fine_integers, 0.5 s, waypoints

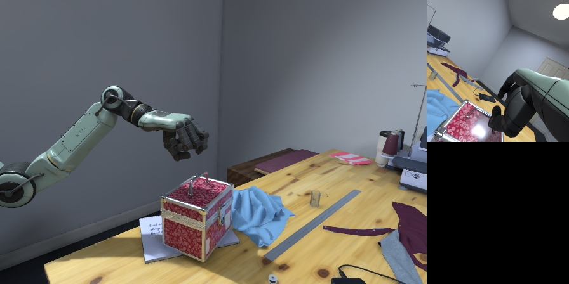R 265 -783 250, -10 -49 -86, -36 -79 50, 10, tips 23 35 128, 24 76 130, 8 52 85, -14 49 75. Camera -379 -867 484, 96 5 -28, 6 -100 3
26520,-78296,25030,25626,-5110,-84,974,2253,3520,12834,2395,7595,13043,782,5214,8474,-1379,4878,7549

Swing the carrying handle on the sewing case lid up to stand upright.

26749,-78274,28430,26371,-5260,133,3827,1843,1392,14353,2000,9597,14132,782,5209,8953,-1380,4809,7890
